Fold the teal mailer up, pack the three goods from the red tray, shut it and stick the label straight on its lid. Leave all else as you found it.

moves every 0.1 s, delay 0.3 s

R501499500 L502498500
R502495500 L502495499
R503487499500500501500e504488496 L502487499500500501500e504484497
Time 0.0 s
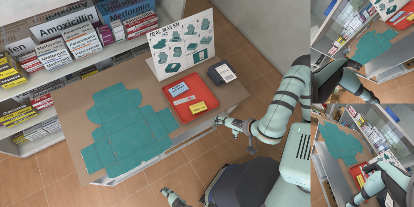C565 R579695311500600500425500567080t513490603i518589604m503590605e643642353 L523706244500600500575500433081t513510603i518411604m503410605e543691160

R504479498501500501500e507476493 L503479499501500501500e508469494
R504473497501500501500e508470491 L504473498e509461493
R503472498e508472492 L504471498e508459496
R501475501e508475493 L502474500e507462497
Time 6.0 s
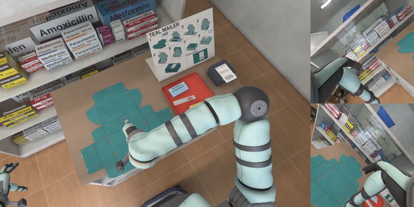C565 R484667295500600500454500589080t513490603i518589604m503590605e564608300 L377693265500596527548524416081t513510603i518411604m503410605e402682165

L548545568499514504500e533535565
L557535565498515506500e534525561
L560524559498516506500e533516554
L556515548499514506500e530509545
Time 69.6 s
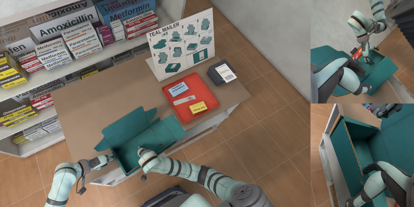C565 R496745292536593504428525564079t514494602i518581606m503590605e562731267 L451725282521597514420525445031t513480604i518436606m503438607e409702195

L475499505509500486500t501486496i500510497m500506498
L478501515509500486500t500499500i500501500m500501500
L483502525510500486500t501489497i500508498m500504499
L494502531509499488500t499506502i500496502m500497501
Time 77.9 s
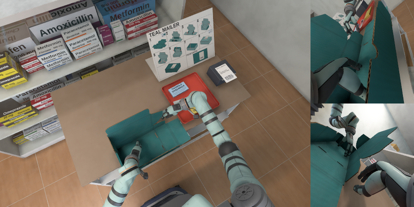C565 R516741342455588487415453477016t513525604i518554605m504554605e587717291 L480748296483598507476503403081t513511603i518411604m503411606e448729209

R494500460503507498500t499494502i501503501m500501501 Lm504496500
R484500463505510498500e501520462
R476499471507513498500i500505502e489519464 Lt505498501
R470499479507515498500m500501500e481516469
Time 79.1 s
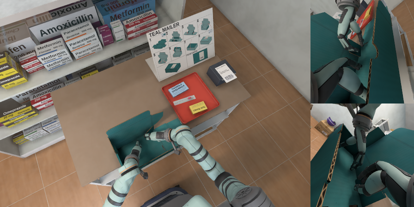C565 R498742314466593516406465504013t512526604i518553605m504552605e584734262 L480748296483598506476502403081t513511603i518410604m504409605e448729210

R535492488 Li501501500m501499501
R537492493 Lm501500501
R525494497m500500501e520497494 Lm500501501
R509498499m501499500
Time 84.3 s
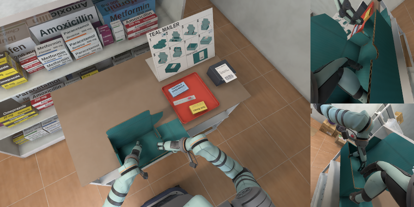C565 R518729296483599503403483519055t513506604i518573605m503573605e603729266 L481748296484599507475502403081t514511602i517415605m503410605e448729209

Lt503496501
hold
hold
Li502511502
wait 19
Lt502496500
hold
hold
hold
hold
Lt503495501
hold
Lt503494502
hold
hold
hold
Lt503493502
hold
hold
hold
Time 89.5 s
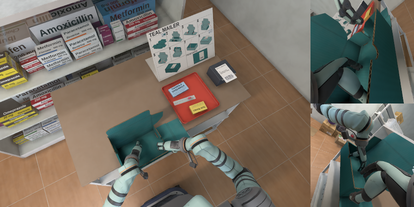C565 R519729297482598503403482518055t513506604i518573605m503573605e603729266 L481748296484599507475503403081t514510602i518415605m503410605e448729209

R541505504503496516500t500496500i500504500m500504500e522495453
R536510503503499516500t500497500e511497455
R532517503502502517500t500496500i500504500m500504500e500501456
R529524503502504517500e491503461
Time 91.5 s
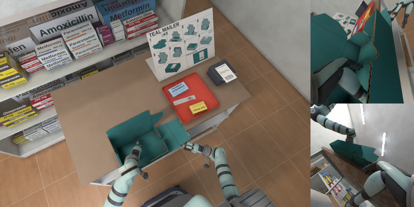C565 R543769310413543524458410512080t512490603i518589604m503589605e594736237 L481748296484599507475502403081t513510602i518415605m503410605e448729209

R499467502499488497500
R497471503499485495500
R494475503500483494500
R492477502500483493500i500502499m500502500
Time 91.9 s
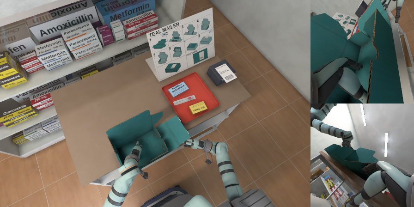C565 R542755311413546516454411509080t512490603i518589604m503589605e597735236 L481748296484599506475502403081t514510602i518415605m503410605e448729210

R492482501500487494500i500504499m500501500
hold
Ri500506498
R499499500500500500500i500506498
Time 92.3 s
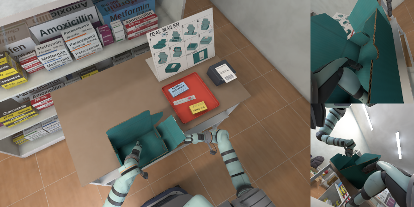C565 R540746311416554497446416499080t512490603i518586605m503590605e606732247 L481748296484599507475502403081t514510602i518415605m503410605e448729209

hold
hold
hold
Ri501504499
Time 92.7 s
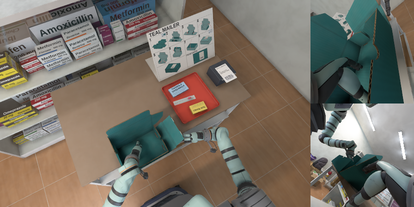C565 R539744311418556493444417496080t512490603i517589604m503590605e608731250 L481748296484599507475502403081t514510602i518415605m503410605e448729209

hold
hold
hold
hold
hold
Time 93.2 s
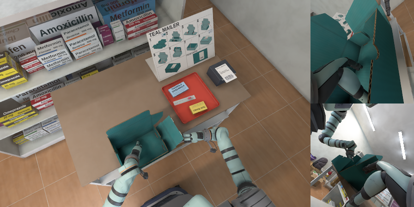C565 R539744311418556493444417496080t512490603i518590604m503590605e608731250 L481748296484599507475502403081t514510602i518415605m503410605e448729209

Ri501502499
hold
hold
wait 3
Ri501505498
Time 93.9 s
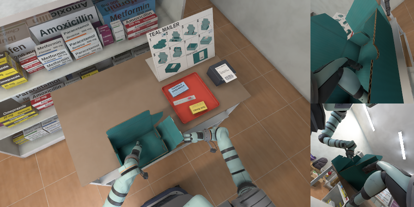C565 R539744311417556493444417496080t512490603i518588605m503590605e608731250 L481748296484599507475502403081t514510602i518415605m503410605e448729209

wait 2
R495491500501494495500t501502501i500501500m500497500
R491483499501489491500t501505501i500496501m500498500
R489482499501488490500t501518504i499488503m500493501
R488483500502489491500t500524504i499484503m500491501
R487484500503489491500t501534501i500478501m500486500
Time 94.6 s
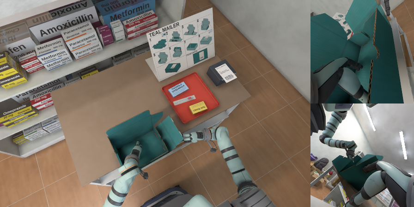C565 R538743311420559490442419493080t512490603i518588605m503590605e609731252 L481748296484599507475502403081t514510602i518415605m503410605e448729209

R485486500503488491500t501529498i500481499m500489499
R484487500503488491500t501522496i500485498m500492499
R483488500503488491500t501515494i500490497m500495499
R483489500503490493500t500500498i500499499m500499500
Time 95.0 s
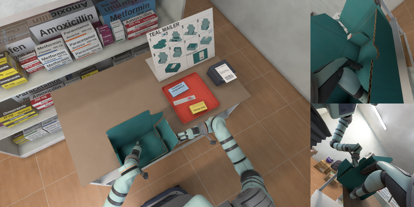C565 R534736311432570479433429480050t513513608i517571608m503579606e612726264 L481748296484599507475502403081t514510602i518415605m503410605e448729209

R483490499503494495500t499493500i500500499m500492500
R483492497502497496500t498480502i501508500m500495500
R483494496t499486501i501504500m500492500
R484496495501500499500t499485500i500508500m500501500
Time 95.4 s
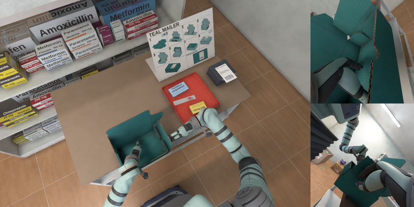C565 R527732310446579472430439464014t514536603i517555605m504569605e609721277 L481748296484599507475502403081t514510602i518415605m503410605e448729209

R486498494501500498500t500495500i500502500m500499500
R487501494501500497500t500495500i500504500m500505501
R486504494502500497500i500506501
R487510494502500497500i500509501m500506501
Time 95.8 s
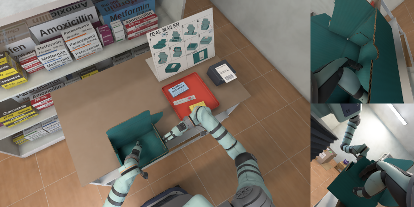C565 R521729309449582472428442461029t513520604i518561605m504561605e606720281 L481748296484599507475502403081t514510602i518415605m503410605e448729209

R489514494502500497500i500509501m499506501
R493510496m499506501
Ri500499500
R499501500500500499500m500502501
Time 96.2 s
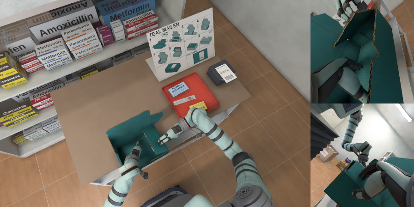C565 R516731306453584474426446459037t513514604i518563605m504563605e603721281 L481748296484599507475502403081t513510602i517415605m503410605e448729209

hold
Rm500500501
Rt500501500i500499500
R499501500t500505500i500497500m500498500
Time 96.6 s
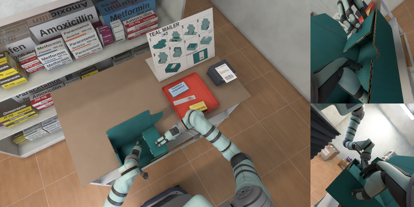C565 R514734306455585475425448459042t513513604i518567605m503568605e602722281 L481748296484599507475502403081t514510602i518415605m503410605e448729209

R497502500500500498500t500507499i500496499m501497499
R496503499502500496500
R496504499504500494500i500497500
R496505499505500490500t500504500i500496500m500497500e496497506
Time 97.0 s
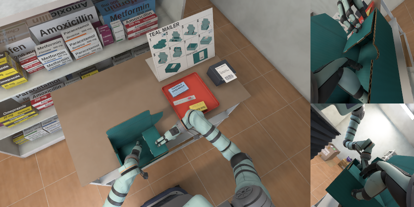C565 R514734305455586475425448459040t513514604i518566605m503568606e601722281 L481748296484599507475502403081t514510602i518415605m503410605e448729209

R495507499507500486500
R495509498508500485500t500504500
R496513498508500486500t501505500
R497520499507500487500
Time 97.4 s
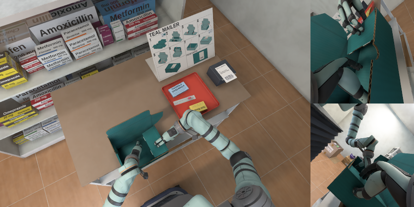C565 R513735305463591479421458456033t513519604i518563605m504566605e600721283 L481748296484599507475502403081t513510602i518415605m503410605e448729209

R499521500506500490500
R499512500503500495500
Rt500506499i499496500m500498500
hold
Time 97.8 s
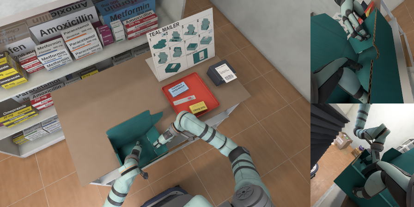C565 R512741305483598490414481453032t513518604i518562605m504564605e599718287 L481748296484599507475502403081t513510602i518415605m503410605e448729209

hold
hold
R499501500502500495500t501513497i500493499m500497499
R500501500505500491500i500492498
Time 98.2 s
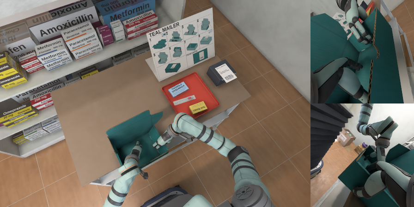C565 R512744305488599493413486452030t513519604i517561605m504563605e598718287 L481748296484599507475502403081t514510602i518415605m503410605e448729209

R501500500504500493500t501515496i500491498m500495499
R501499501502500496500t501515496i500492498m500496499
R501499501t501515496i500490498
R502499501t501515495i500489497m500495499
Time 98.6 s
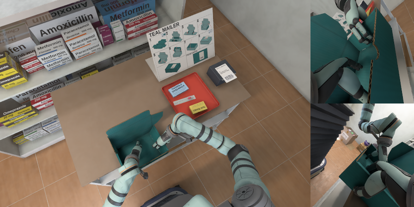C565 R513745305494600497413494452024t513522604i517558605m504560604e598716289 L481748296484599507475502403081t514510602i518415605m503410605e448729209

R502499501500500499500t501516495i500487497m500494499
Rt502517495i500486497m500494499
hold
Rt502518494i499485496m500493498
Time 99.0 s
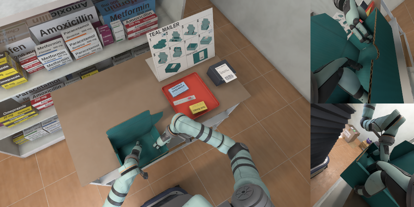C565 R513744306498600498412497452022t513525604i518559605m504560604e598715290 L481748296484599506475502403081t514510602i518415605m503410605e448729209

Rt502519493i499484495 Lt502495501
Rt502520492m500492498
Rt502521491i499483494m500492497
hold
Rt503523490i499482494m500491497
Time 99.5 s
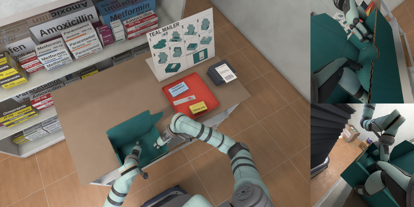C565 R514744306498600498412498452020t513526604i518558605m504559605e598715291 L481748296484599506475502403081t514510602i518415605m503410605e448729209

hold
Rt503524489i500481493
Lt502496501i501511502
Rt503526488i500480493m501491497
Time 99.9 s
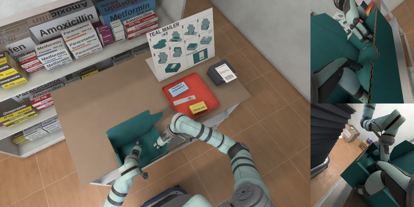C565 R514744306498600498412498452019t512526604i517558605m503558604e598715291 L481748296484599506475502403081t514510602i518415605m503410605e448729209

Rt503528487i499479493m501490497
Rt504528487m500491497 Li501511502
Rt504529486i499482493m500492498
Rt504530484i499485493m500494498
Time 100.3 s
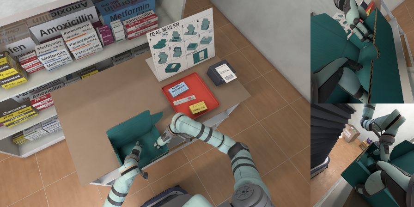C565 R514745306498600498412498452014t513528603i518554604m503555604e598715291 L481748296484599507475503403081t514511602i518415605m503410605e448729209

Rt504530483i498485493m500494498 Lt502496500
Rt504531482i498484493m500494498
Ri500483493
hold
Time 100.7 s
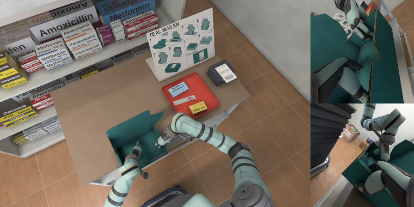C565 R515745306499600499412498452004t513531603i519547603m504549602e598715291 L481748296484598507475503403081t513511602i517416605m503410605e448729209

Rt506532482i503483492 Lt503495501
Li502511502
Lt503494502
Rt504530484i501484492
Rt501514495i500493497m500497499
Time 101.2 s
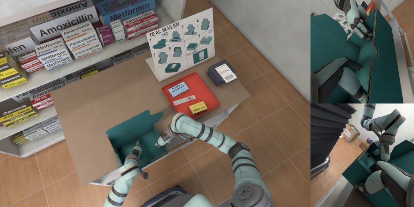C565 R515745306499600499412498452003t512531603i514547603m503548603e598715291 L481748296484598507475503403081t513511601i517415605m503410605e448729209

Rt499500500i499500500m500501500 Lt503493502
Rt500499500i499501500
Rt500499499i499502500m500502500 Li502511502
Rt500500499i500503500m500503500
Rt500499499i500504500m500504500 Lt503494501
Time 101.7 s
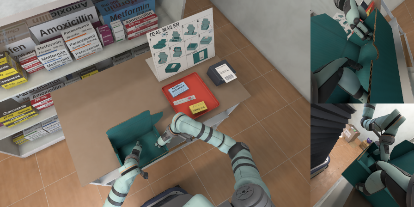C565 R514745306499600499412498452004t512530604i516547604m503548603e598715291 L481748296484599507475503403081t513511602i517415605m503410605e448729209

Rt500495500i501506501m500505501
Rt501494501i501505501m500505502
Ri502504501 Lt503495501
Ri501503501m500503502
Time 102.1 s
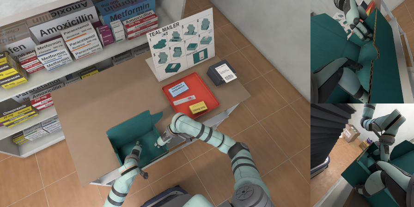C565 R514744306499600498412498452012t512526604i515550604m503551603e598715291 L481748296484599507475502403081t513510602i518415605m503410605e448729209

R499489501i501504501m500503501 Lt503496500
R498475502501500499500t500499500
R496468506502500498500m500502500e494484518
R494467513502500496500e489480522
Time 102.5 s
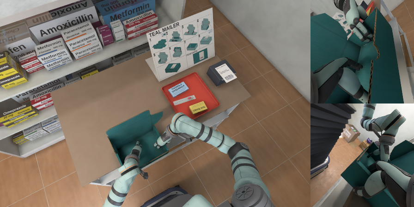C565 R514744306499600498412498452022t513521604i517556605m503556605e598715291 L481748296484599506475502403081t514510602i518415605m503410605e448729209

R497473520499500500500
R504482524496500507500
R506495518496500507500 Lt503495501
R503507508498500503500
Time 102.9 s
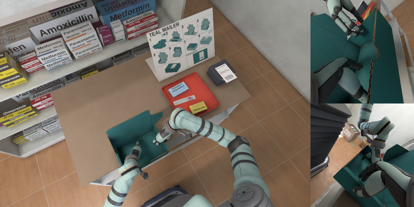C565 R513732309502600501412502452026t513520604i517559606m503559605e596708298 L481748296484599507475503403081t514510602i518415605m503410605e448729209

R500513502
R499513500
R500511500 Lt503494501
hold
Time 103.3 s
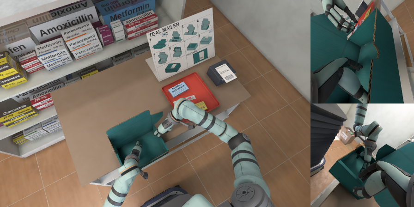C565 R514729316494600496413493452026t513520604i517559606m503559605e596707299 L481748296484599507475503403081t514511602i518415605m503410605e448729209

R501509501m500502503
hold
Ri501502500m500503504
hold
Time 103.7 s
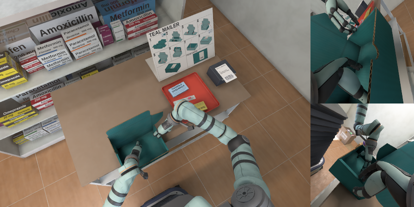C565 R513731316493600496413492452025t513520604i517558605m503558603e596708298 L480748295484599506475502403081t514510602i518414605m503410605e448729210

hold
Ri500502500m500504504
Rm500504505 Lm500501500
Rm500505505 Lt503495501
Ri500499500
Rm500506505
hold
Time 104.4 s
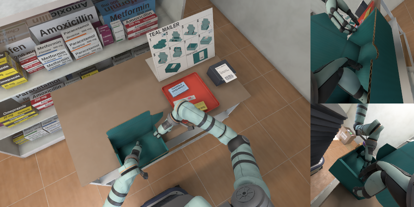C565 R513731316492600496413491452026t513520604i518560605m503557604e596708298 L480748295484599506475502403081t514510602i518414605m503410605e448729210

hold
Rm500507505
hold
Rm500508505
hold
hold
Rm500509505
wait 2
Rm499509505
Rm499510505 Li501512502
hold
R502507501499500499500
R508493504496500505500m500510505
R513481507492500511500
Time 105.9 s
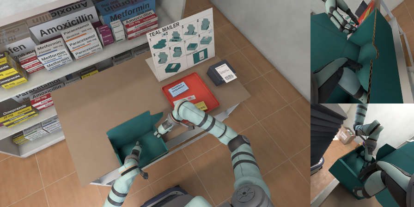C565 R514731316492600496413491452026t513520604i518559605m503558605e596708298 L481748295484599506475502403081t514510602i518414605m503410605e448729210

R516479511491499514500m500498498e512501494 Lm500499500
R519486516492500514500t500503500i500497500m500488496e509503493
R519492522491500515500t500504499m500486495
R516495526491500515500t501516496i499490498m501486496
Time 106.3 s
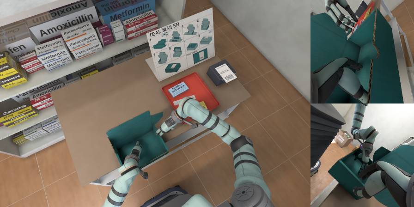C565 R517726317483598490414480453030t513520604i518559605m503567610e600708297 L481748296484599506475502403081t514510602i518415605m503411605e448729210

R510497527492500515500t500501500i500499500m500497499
R503499528492500515500t501512497i499492498m500496499
R493501530491500515500t499495502i500502501m500503501
R482503528492500514500t500504499i500496499m500499499
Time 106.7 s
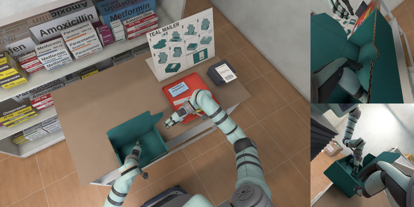C565 R524722326460589477422454457017t513525603i518555605m503554605e603709295 L481748296484599506475502403081t514510602i518415605m503410605e448729209

R472503518494501512500t499493502i501504501m500503501
R469503505495501509500e465503503
R480502490497500505500e481513491
R494500478m500501500 Lt502495501
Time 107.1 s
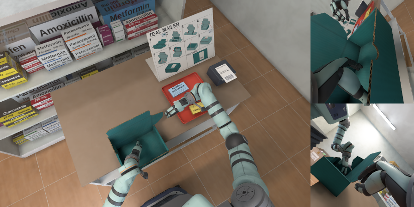C565 R523721337443575467434434463010t513529603i517551604m503552605e592707300 L481748296484599506475502403081t514510602i518415605m503410605e448729209

R507500469500502499500
R511499465500505498500
R503499467501509497500i500501501
R494499472502514495500
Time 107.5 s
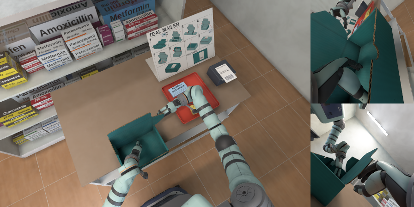C565 R513722336434566463442425468017t512524604i518554605m503554605e585712297 L481748296484599506475502403081t514510602i518415605m503410605e448729209

R488499479502516495500i500502501
R484498486501516496500
R482499490500517497500i500503500
R482500493500517498500
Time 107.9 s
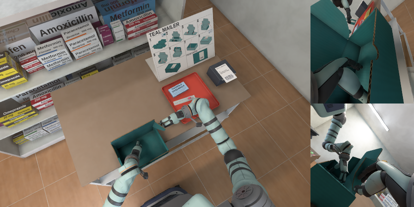C565 R515722324434569472436428474017t512524604i518553605m503554605e595723282 L481748296484599507475503403081t513510602i518415605m503410605e448729209

R481500495500517498500i500501500
R479500496500517497500i500499500 Lt503495501
R477500499500517497500m500503501
R476500502500517497500m500504501
